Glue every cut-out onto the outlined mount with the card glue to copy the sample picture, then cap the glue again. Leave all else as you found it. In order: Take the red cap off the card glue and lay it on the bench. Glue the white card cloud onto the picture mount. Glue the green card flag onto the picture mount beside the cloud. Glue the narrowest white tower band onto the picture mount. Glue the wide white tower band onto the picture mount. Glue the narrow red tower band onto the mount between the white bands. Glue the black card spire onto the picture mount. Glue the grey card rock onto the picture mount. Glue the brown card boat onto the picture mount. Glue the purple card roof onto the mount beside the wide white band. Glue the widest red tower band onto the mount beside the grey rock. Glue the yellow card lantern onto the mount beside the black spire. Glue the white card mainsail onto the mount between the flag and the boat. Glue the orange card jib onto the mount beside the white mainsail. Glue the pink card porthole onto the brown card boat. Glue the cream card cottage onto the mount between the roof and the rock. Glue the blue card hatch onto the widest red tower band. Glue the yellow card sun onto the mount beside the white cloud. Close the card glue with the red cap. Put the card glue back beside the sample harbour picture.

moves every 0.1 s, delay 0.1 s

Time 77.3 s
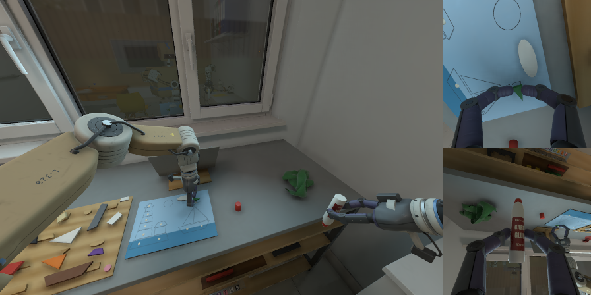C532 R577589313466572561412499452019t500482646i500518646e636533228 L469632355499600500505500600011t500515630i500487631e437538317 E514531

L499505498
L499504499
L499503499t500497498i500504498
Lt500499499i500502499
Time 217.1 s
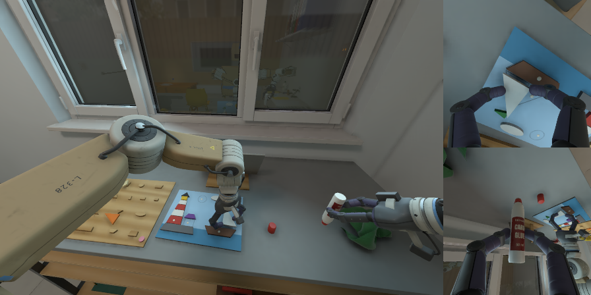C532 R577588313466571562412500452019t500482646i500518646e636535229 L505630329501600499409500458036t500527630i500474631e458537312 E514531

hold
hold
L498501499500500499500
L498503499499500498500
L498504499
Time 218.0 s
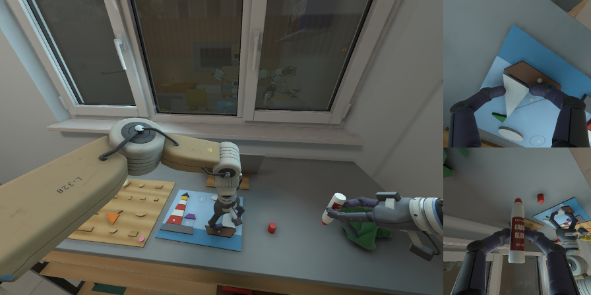C532 R577588313466571562412500452019t500482646i500518646e636535229 L504633329502600498409501457036t500527630i500474631e456539313 E514531

Lt500501500i500499500
Lt500504500i500496500
hold
Li500496500
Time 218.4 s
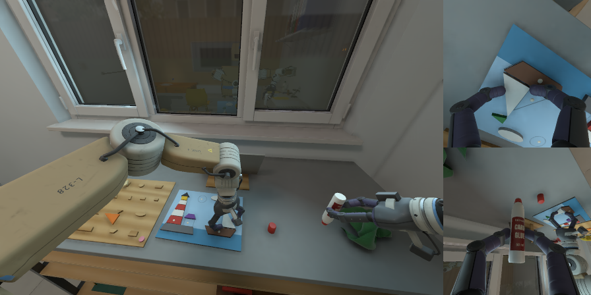C532 R577588313466571562412500452019t500482646i500518646e636535229 L504633329502600498409501457038t500528630i500473631e456539313 E514531

hold
hold
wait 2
L497487499500499500500
L492477499500498500500t500497500i500504500
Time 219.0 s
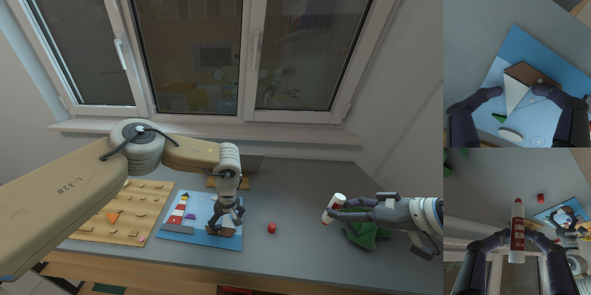C532 R577588313466571562412500452019t500482646i500518646e636535229 L504633329502600498409501457045t500531630i500470631e456539313 E514531

L476477500500496500500
L459483501500494500500i500501500
L446489503500493500500t500496499i500503498e451491508
L443495503500493501500t500499500i500501500e450493505
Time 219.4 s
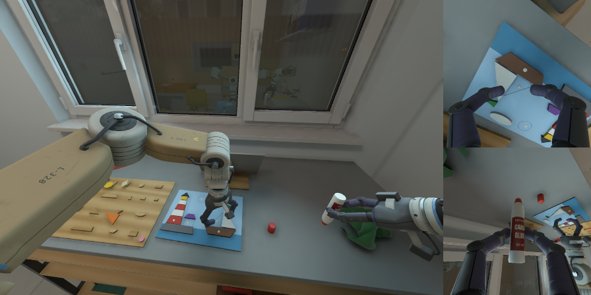C532 R577588313466571562412500452019t500482646i500518646e636535229 L495625329502600499412502452039t500528630i500473631e445534316 E514531

L442498503500493501500e451495501
L442499502500493501500
L441499503500493501500
L442499502499493501500
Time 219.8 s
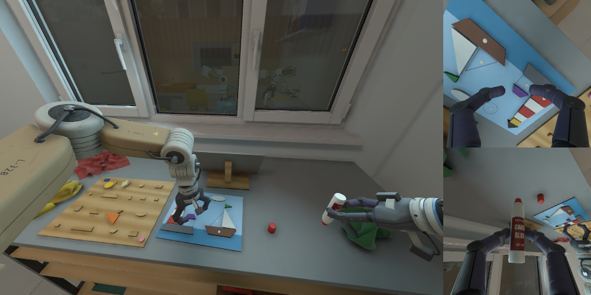C532 R577589313466571562412500452019t500482646i500518646e636535229 L471624331502600500417502444037t500527630i500473631e423531316 E514531

L440499503499493501500
L442499503500493501500
L442499503500493500500e458500481
L442499502500493501500
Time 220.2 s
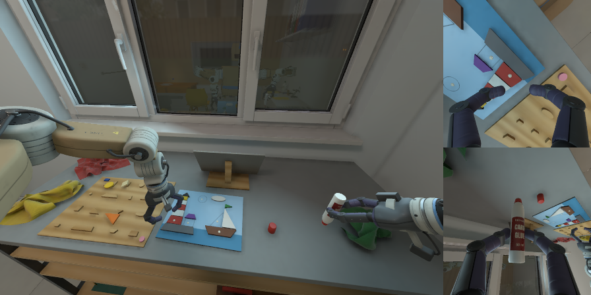C532 R577588313466571562412500452019t500482646i500518646e637535229 L444624333501600500425501434037t500527630i500473631e398532309 E514531

L442499503500493501500
L442499503500493501500
L442500503501493501500
L445500502501493501500
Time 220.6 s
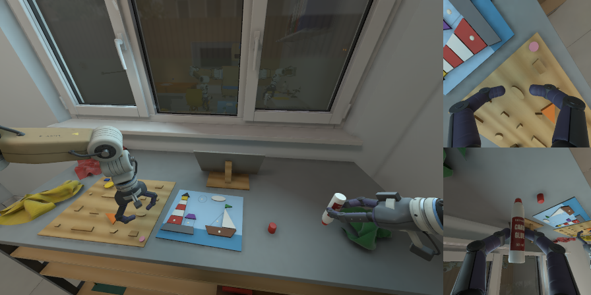C532 R577588313466571562412500452019t500482646i500518646e637535229 L419624334501600499432501427037t500527630i500473631e382534298 E514531

L450502502500494501500
L458504502500495501500e487503487
L470504501500496501500e495501494
L480502501501497501500
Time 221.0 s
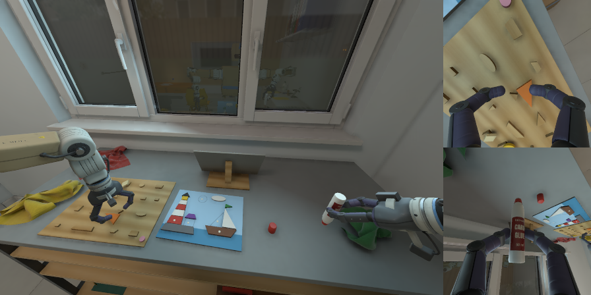C532 R578588313466571562412500452019t500482646i500518646e637535229 L401626336501600500437500422037t500527630i500473631e376536292 E514531

L489500500
L495499499
L498499499
hold
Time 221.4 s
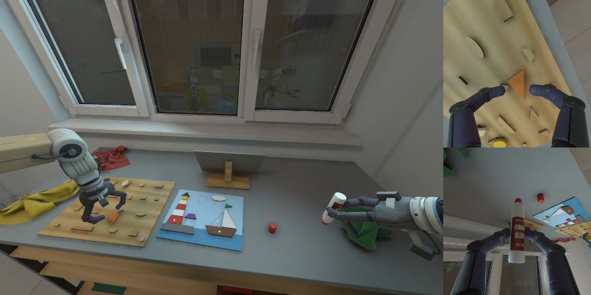C532 R577588313466571562412500452019t500482646i500518646e637535229 L395626336501600500439501420037t500527630i500473631e375536290 E514531

hold
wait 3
L501498499
L502498498
L502498498
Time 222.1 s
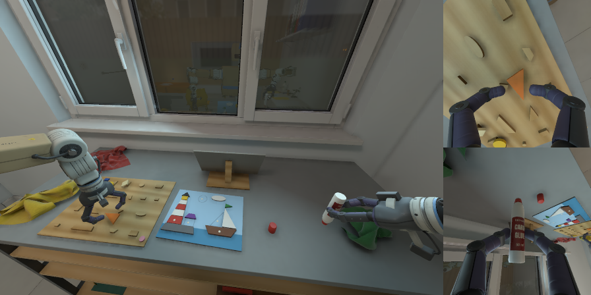C532 R577588313466571562412500452019t500482646i500518646e637535229 L395627336500600500439501420037t500527630i500473631e375536290 E514531

hold
hold
L503506500
L506513500
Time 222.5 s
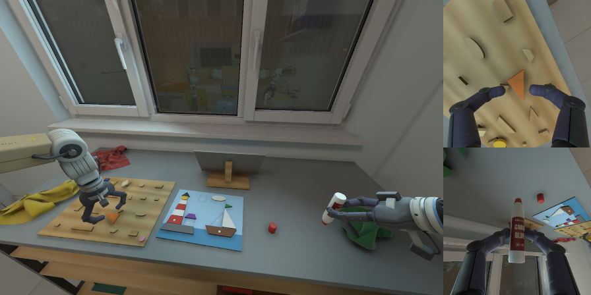C532 R577588313466571562412500452019t500482646i500518646e637535229 L396627336500600501440501420037t500527630i500473631e375536290 E514531

L505514500
L502511500
L500507499500500500500
L499505498
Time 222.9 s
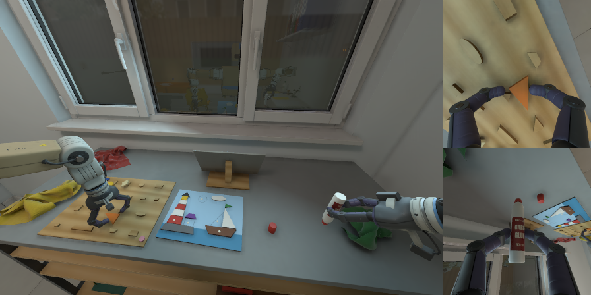C532 R577588313466571562412500452019t500482646i500518646e637535229 L397633336500600500439500420037t500527630i500473631e376538293 E514531

hold
hold
Lt500496500i500505500
hold
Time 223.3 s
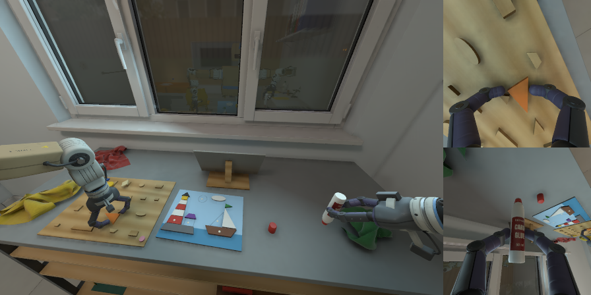C532 R577588313466571562412500452019t500482646i500518646e637535229 L397634336500600500439500420037t500527630i500474631e376539293 E514531

Lt500496500i500505500
Lt500497500i500505500
Li500505500
Lt500501499i500503498
Lt500499498i500506497
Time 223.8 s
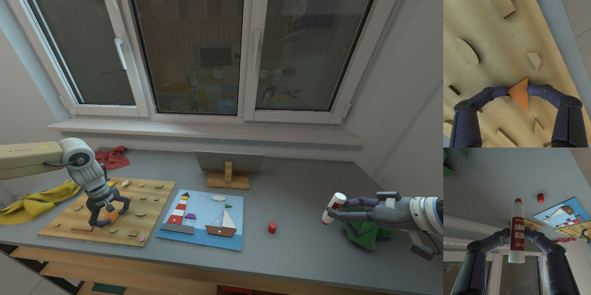C532 R577588313466571562412500452019t500482646i500518646e637535229 L397634336500600500439500420028t500523631i500479632e376539293 E514531

Lt500498498
Lt500495499i500506498
hold
hold
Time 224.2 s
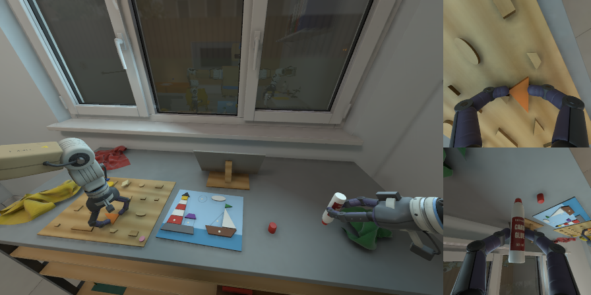C532 R577588313466571562412500452019t500482646i500518646e637535229 L397634336500600500439500420028t500524630i500479631e376539293 E514531

L502488499500503500500t500496498
L505478499500506500500i500507497
L520475498500513500500
L536479497500520500500
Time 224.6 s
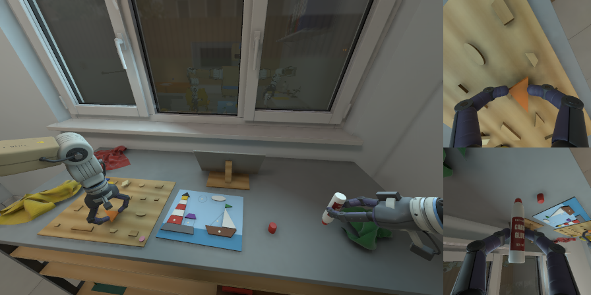C532 R577588313466571562412500452019t500482646i500518646e637535229 L399628336500600500434500424028t500524630i500479631e376537292 E514531

L547487496500524501500
L552493496500525500500
L554497496499525500500
L553498495499525500500
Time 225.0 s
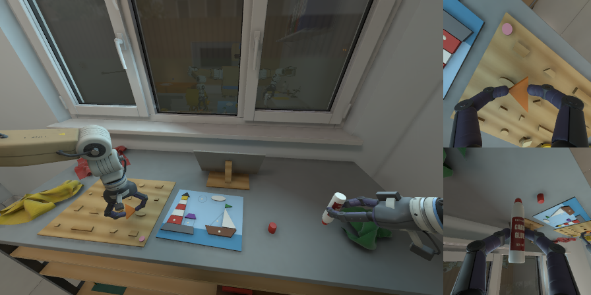C532 R577588313466571562412500452019t500482646i500518646e637535229 L419624335500600500412500452028t500524630i500479631e383534299 E514531

L554499495500525499500e538492524
L555499495500525499500
L554498495500525499500
L554499495500525499500
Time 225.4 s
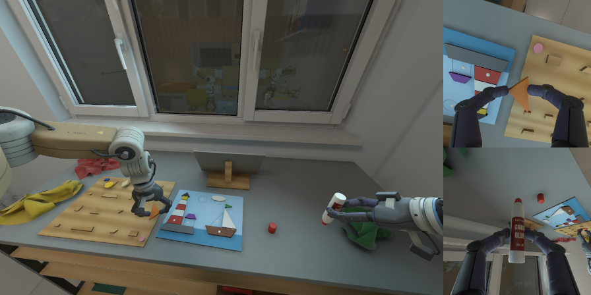C532 R577588313466571562412500452019t500482646i500518646e637535229 L442624333499600500401499487028t500524630i500479631e398531308 E514531

L553499496500525499500
L552499496500525499500
L553498495500525500500
L553499495500525500500e551498506
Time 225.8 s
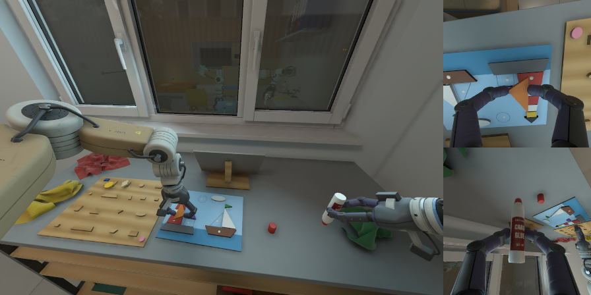C532 R577588313466571562412500452019t500482646i500518646e637535229 L465624332500600500403500524028t500524630i500479631e417530315 E514531

L553500496500525499500e551499502
L552501496500524499500e552501498
L544504496500521499500e547503495
L537506497500519499500e540506494
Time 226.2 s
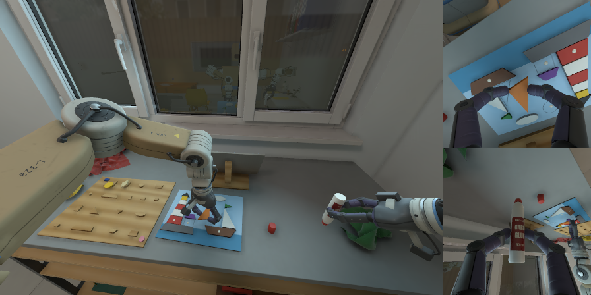C532 R577588313466571562412500452019t500482646i500518646e636535229 L489625330499600499420500560028t500524630i500479631e443530315 E514531

L522509498501512499500
L509511498
L501508499
L499504499
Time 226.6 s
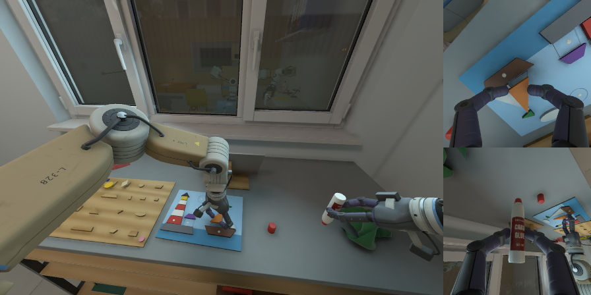C532 R577588313466571562412500452019t500482646i500518646e636535229 L495630329499600500427500568028t500524630i500479631e450533314 E514531

hold
L499500499
hold
hold
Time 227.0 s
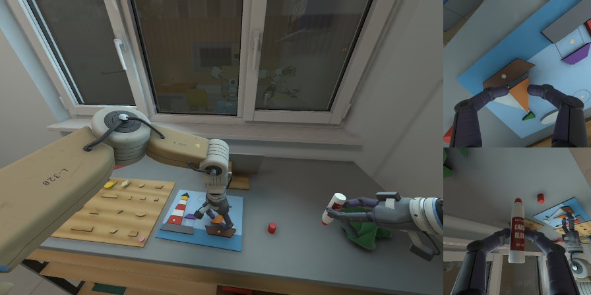C532 R577588313466571562412500452019t500482646i500518646e636535229 L495630329500600500426500568028t500524630i500479631e450534315 E514531

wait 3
L497498500
hold
L498499499
hold
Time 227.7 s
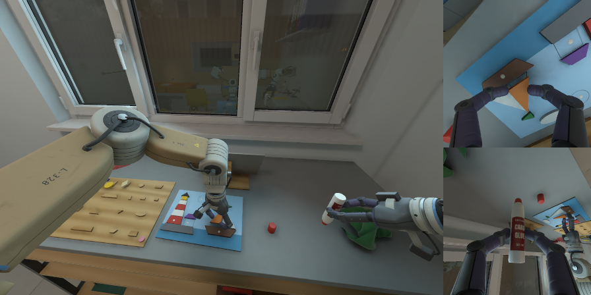C532 R577588313466571562412500452019t500482646i500518646e636535229 L495630329500600500426500568028t500524630i500479631e449534315 E514531

hold
L498501498500501500500
L497503497
L497505498500501500500
L498504499
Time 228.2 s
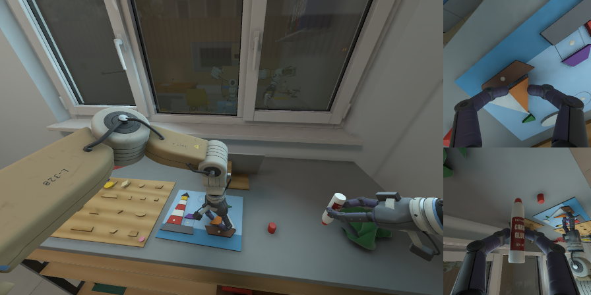C532 R577588313466571562412500452019t500482646i500518646e636535229 L495632329500600500427500568028t500524630i500479631e449534315 E514531

L499503499
L499502499t500497499i500505498
Lt500499499i500502499
Lt500501500i500499500
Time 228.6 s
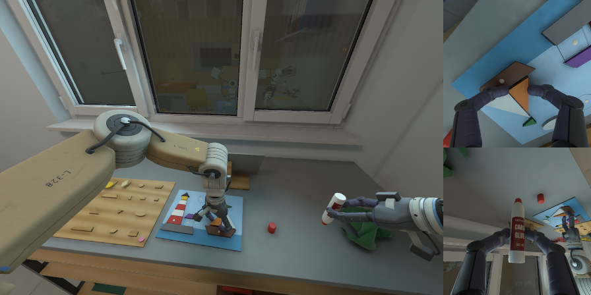C532 R577588313466571562412500452019t500482646i500518646e636535229 L495633329500600500427500569028t500524630i500479631e449535315 E514531

Lt500504500i500497500
Lt500504500i500495500
Lt500502500i500495500
hold
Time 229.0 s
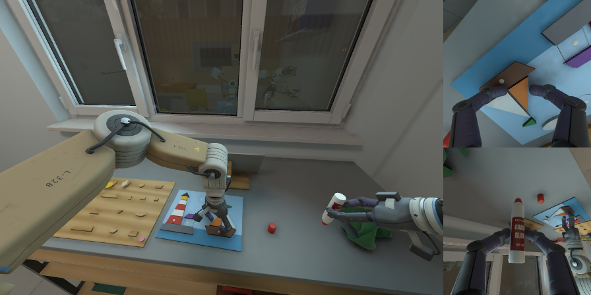C532 R577588313466571562412500452019t500482646i500518646e636535229 L495633329500600500427500569035t500527630i500476631e449536315 E514531

Lt500499500
hold
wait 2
L498489499500501500500
L495479498500503500500t500495500i500506500
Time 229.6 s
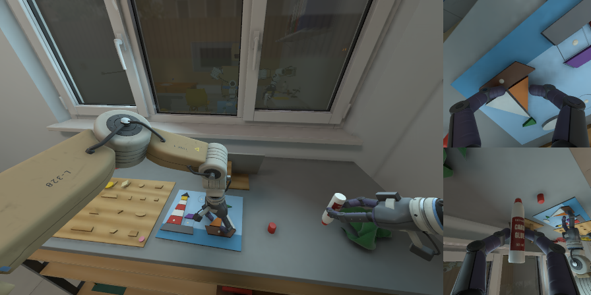C532 R577588313466571562412500452019t500482646i500518646e636535229 L494633329499600500427500569036t500527630i500474631e449536315 E514531

L481476495500507500500
L465481492500511500500
L454489491500512499500t500498500i500504499
L449494490499513500500t500498500e455489500
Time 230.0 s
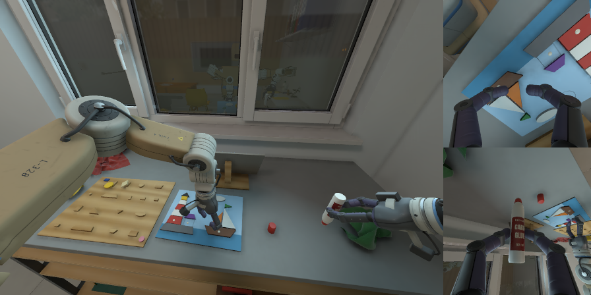C532 R577588313466571562412500452019t500482646i500518646e636535229 L485625327500600501436500577026t500522630i500479631e441529316 E514531

L448498489499513500500t500498500e456491497
L450499489500513500500t500501499i500503499
L450499490500513500500t500499499i500506498
L449499490500513500500i500501500
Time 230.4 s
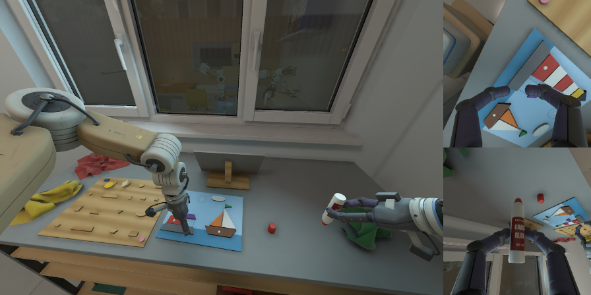C532 R577589313466571562412500452019t500482646i500518646e637535229 L463625323501600500452500588022t500521630i500482630e420525315 E514531

L449500489500513501500t500497499i500503499e451507486
L450501489500513501500t500499501i500497501
L455503490499511501500
L462504492499509500500e466515483
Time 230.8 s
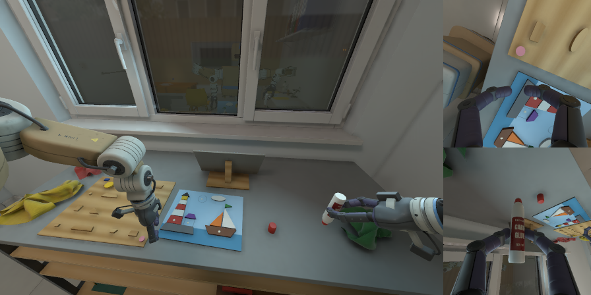C532 R577588313466571562412500452019t500482646i500518646e637535229 L440625318501600500471500596019t500519630i500483630e395528306 E514531

L474504494500507500500e475514487
L482503496500505501500e485508492
L489501498500503501500
L495499498
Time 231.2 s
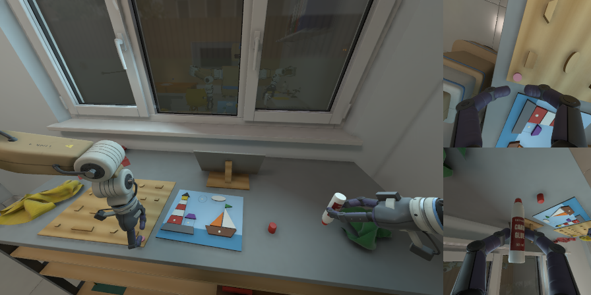C532 R577588314466571562412500452019t500482646i500518646e637535229 L432627317501600500478501598021t500519630i500482630e388532302 E514531

L498499498
hold
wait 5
L501499500
hold
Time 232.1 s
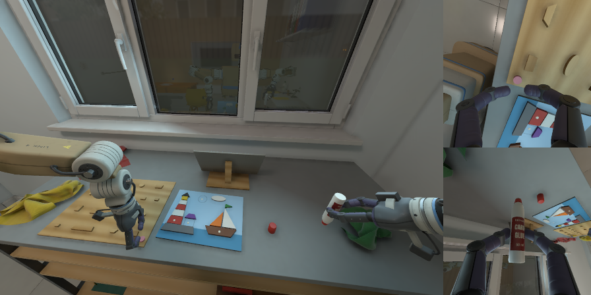C532 R577588313466571562412500452019t500482646i500518646e637535229 L431627317500600499479501598021t500519630i500482630e386532301 E514531

hold
hold
L500506498501500500500
L499513498
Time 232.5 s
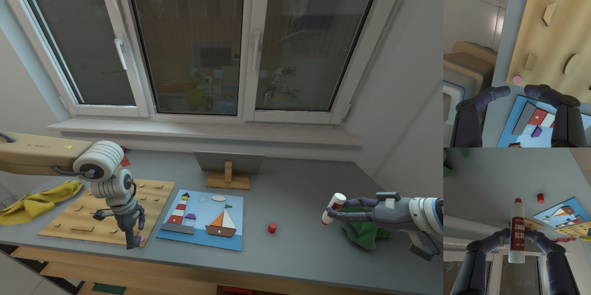C532 R577588313466571562412500452019t500482646i500518646e637535229 L432627317500600500479500598021t500519630i500482630e387532302 E514531

L499514499
L499511499
L500508499e501510502
L500505499e499509501
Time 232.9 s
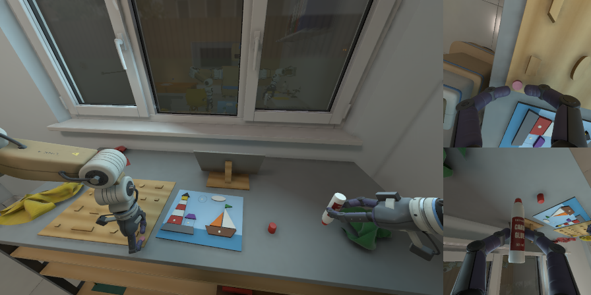C532 R577588313466571562412500452019t500482646i500518646e637535229 L431633317500600500479500598021t500519630i500482630e387536303 E514531

L500502500e500505501
Le501502501
hold
Lt500494500i500504501
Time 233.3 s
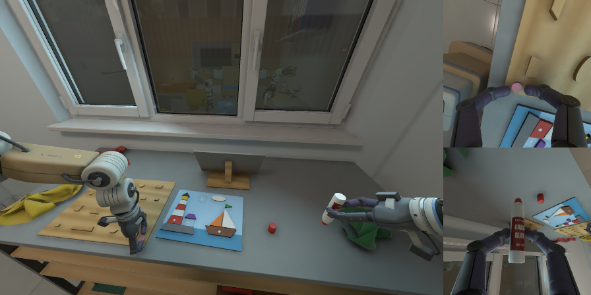C532 R577588313466571562412500452019t500482646i500518646e637535229 L431634317500600500479500598021t500519630i500482630e387538303 E514531

hold
Li500505500
Lt500497500i500505500
Lt500501500i500502499
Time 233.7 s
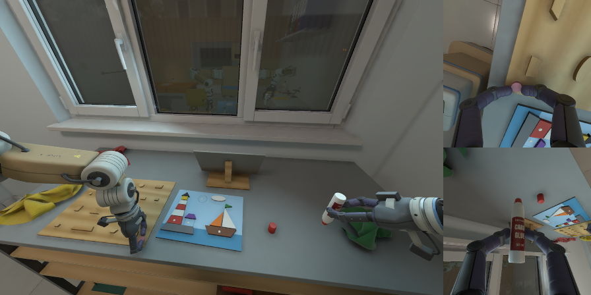C532 R577588313466571562412500452019t500482646i500518646e637535229 L431634317500600500479500598012t500514630i500485631e387538303 E514531

Lt500499498i500505497
hold
Lt500496498i500506498
hold
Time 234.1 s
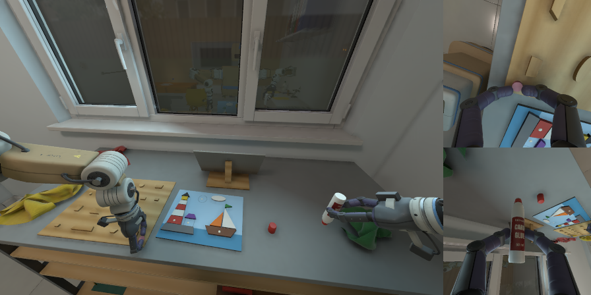C532 R577588313466571562412500452019t500482646i500518646e637535229 L431634317500600500479500598012t500515630i500486630e387538303 E514531

hold
L500488499500501500500
L504478499500502500500
L520475501501504500500
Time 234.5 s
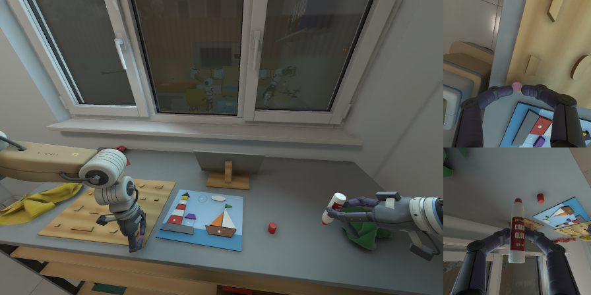C532 R577588313466571562412500452019t500482646i500518646e637535229 L432631317500600500480500598012t500515630i500486631e387537302 E514531

L537479502500507500500
L548486503500508501500
L553493503500508500500
L555497503500508500500e555494521
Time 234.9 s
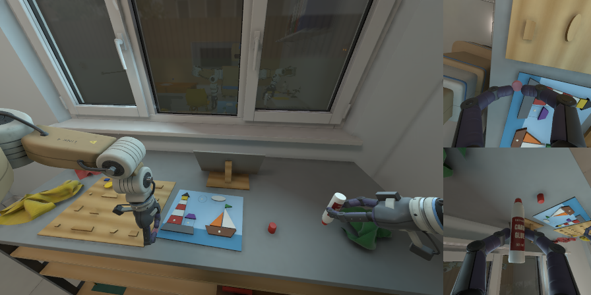C532 R577588314466571562412500452019t500482646i500518646e637535229 L447624318499600501489499599012t500514630i500486631e398532309 E514531

L555498503500508500500
L554499504500508499500
L555500504500509499500
L554500504500509499500
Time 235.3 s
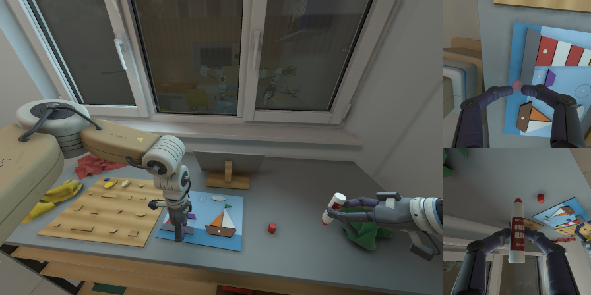C532 R577588313466571562412500452019t500482646i500518646e636535229 L471624320500600500501500600012t500514630i500486631e420530316 E514531

L552501503500508499500
L547503503501507499500
L538505503501506499500
L524507501
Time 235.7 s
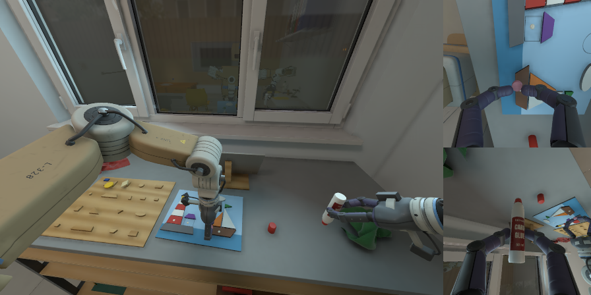C532 R577588313466571562412500452019t500482646i500518646e636535229 L492625321500600500513500599012t500514630i500486631e442532316 E514531

L513508501501502499500
L504505500
L500503500
L499501499500500500500
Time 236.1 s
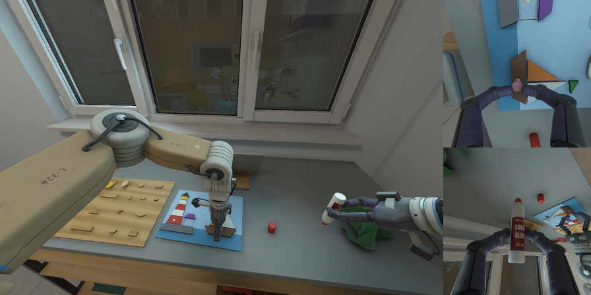C532 R577588313466571562412500452019t500482646i500518646e636535229 L498629322500600500515500599012t500514630i500486631e449535315 E514531

hold
hold
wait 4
L498499500
hold
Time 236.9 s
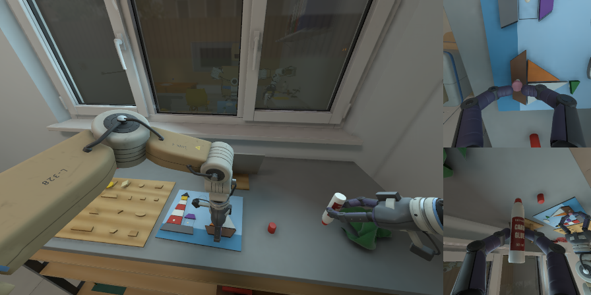C532 R577588313466571562412500452019t500482646i500518646e636535229 L498629322500600500515500599012t500514630i500486631e450535315 E514531

hold
hold
L499500499500500499500
L499502500
L500503500499500498500
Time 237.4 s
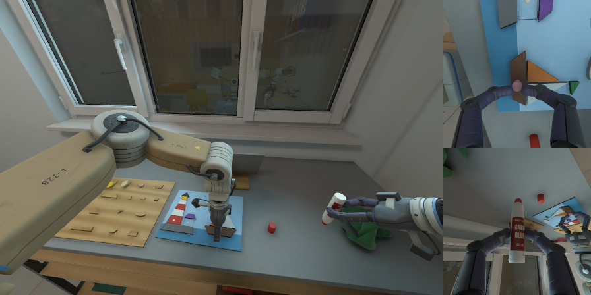C532 R577588313466571562412500452019t500482646i500518646e636535229 L498629322500600500515500599012t500514630i500486631e449535315 E514531

L500503500
L499504500e502501500
L499505499
L499503499
